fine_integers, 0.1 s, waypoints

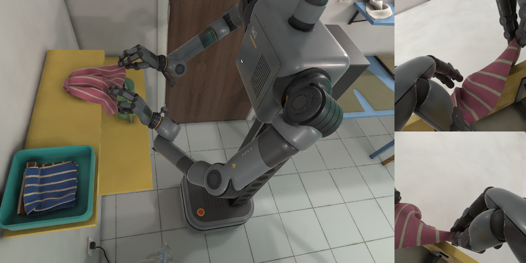R 518 -235 387, 96 9 -26, 25 3 97, 0, tips 15 39 124, 24 51 125, 6 50 125, -14 43 56. L 548 -97 339, 94 -32 -10, -10 3 -99, 86, tips 17 4 124, 28 -98 125, 6 -98 125, -13 -40 66. Base. Camera 456 503 1026, -21 -53 -82, -97 18 14
51763,-23481,38750,13384,14772,11328,0,1522,3941,12429,2382,5115,12515,560,4993,12456,-1358,4306,5636,54762,-9677,33888,-11006,15308,-13889,8583,1665,435,12404,2825,-9791,12512,560,-9804,12466,-1310,-4018,6649,0,0,0

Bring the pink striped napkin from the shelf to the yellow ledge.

51808,-23517,38753,13426,14815,11266,0,2096,7218,10867,2192,3228,11648,560,3537,11591,-1350,4316,5639,56194,-9825,33958,-11045,15269,-13831,8576,1679,426,12407,2792,-9788,12514,560,-9859,12453,-1312,-4018,6659,0,0,-3
